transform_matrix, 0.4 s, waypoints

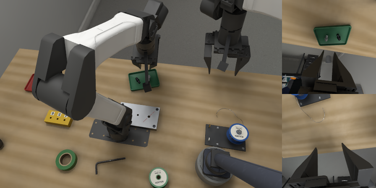R 277 -2 106, -7 -7 -100, 1 100 -7, 75. L 285 252 73, 41 11 -91, -9 99 8, 30. Camera -165 126 662, 49 17 -85, 20 -98 -8
right matrix: -0.998 0.005 -0.065 0.277 0.010 0.997 -0.072 -0.002 0.064 -0.073 -0.995 0.106; gripper: 0.075
left matrix: -0.907 -0.091 0.411 0.285 -0.050 0.993 0.109 0.252 -0.418 0.078 -0.905 0.073; gripper: 0.030

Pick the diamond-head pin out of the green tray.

left matrix: -0.889 -0.106 0.444 0.282 -0.065 0.992 0.106 0.243 -0.452 0.066 -0.889 0.042
